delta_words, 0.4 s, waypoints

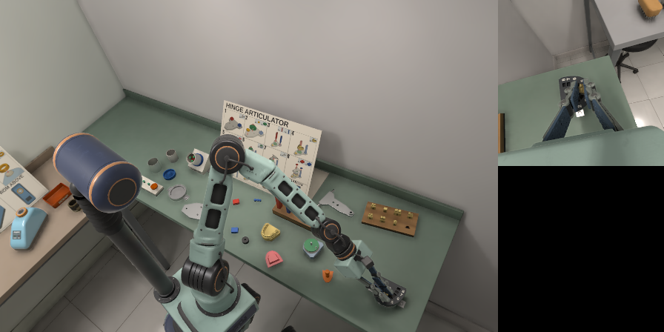R 206 1115 444, 55 74 -39, -58 0 -82, 13. Base. Camera 1191, -13 73 67, 98 18 0

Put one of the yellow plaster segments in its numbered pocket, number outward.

R tipaway 0 open 15 B500500500
